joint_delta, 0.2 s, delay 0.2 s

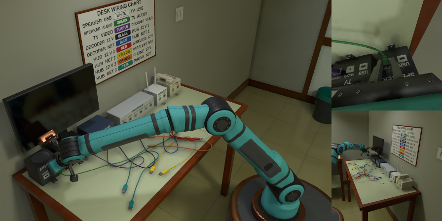R joints -6 36 67 -35 54 63, 1096 3 55, 47 -41 -78, 66 75 0, 24. Base. Camera 723 928 915, -8 -84 -54, -100 9 0

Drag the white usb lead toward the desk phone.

R504484500536525468500 B500500500
